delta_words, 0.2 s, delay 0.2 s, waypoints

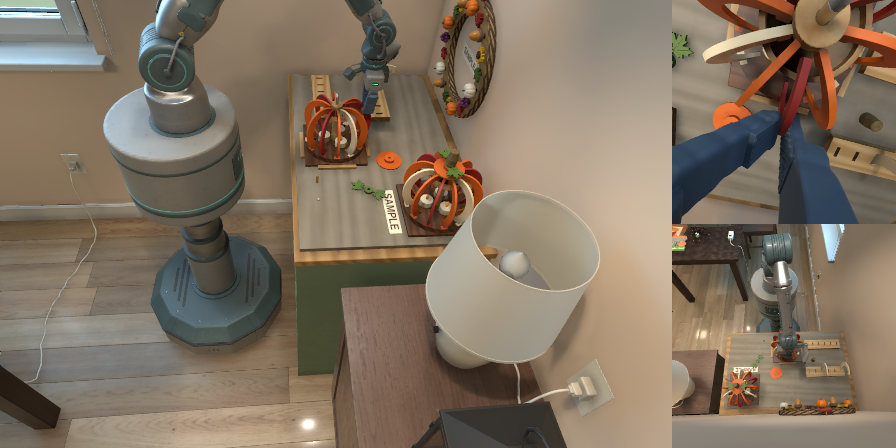R 139 783 1084, -1 100 2, -8 -2 100, 5. Base. Camera 1755, 5 77 63, 100 -6 0

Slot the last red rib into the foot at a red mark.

R down 7 away 1 tipnear 1 tipright 1 close 5 B501500500
